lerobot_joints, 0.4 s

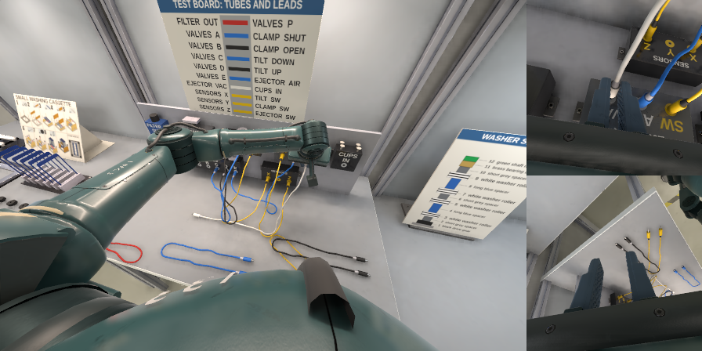R joints 120 118 -101 122 106 -97 -52, 260 -436 282, 19 34 -92, -88 47 -1, 28. L joints 77 13 -84 85 45 -81 73, 578 -3 198, 55 -1 -83, 0 100 -1, 10. Torso joints 500. Base. Head 15 45. Camera 107 21 590, 68 18 -71, 26 -97 0
{"right_j1.pos": 120.1, "right_j2.pos": 118.4, "right_j3.pos": -100.7, "right_j4.pos": 122.4, "right_j5.pos": 105.7, "right_j6.pos": -97.1, "right_j7.pos": -52.3, "right_grip.pos": 26, "left_j1.pos": 76.6, "left_j2.pos": 12.7, "left_j3.pos": -83.8, "left_j4.pos": 84.9, "left_j5.pos": 44.8, "left_j6.pos": -80.7, "left_j7.pos": 73.3, "left_grip.pos": 9, "t1.pos": 499.7, "forward.pos": 0.0, "left.pos": 0.0, "turn_left.pos": 0.0, "pan.pos": 15.0, "tilt.pos": 45.0}

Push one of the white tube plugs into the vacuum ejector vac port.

{"right_j1.pos": 120.0, "right_j2.pos": 117.7, "right_j3.pos": -101.1, "right_j4.pos": 122.1, "right_j5.pos": 105.6, "right_j6.pos": -96.8, "right_j7.pos": -52.1, "right_grip.pos": 26, "left_j1.pos": 76.8, "left_j2.pos": 11.6, "left_j3.pos": -83.6, "left_j4.pos": 79.7, "left_j5.pos": 44.4, "left_j6.pos": -78.3, "left_j7.pos": 70.4, "left_grip.pos": 0, "t1.pos": 499.7, "forward.pos": -0.1, "left.pos": 0.0, "turn_left.pos": 0.0, "pan.pos": 15.0, "tilt.pos": 45.0}
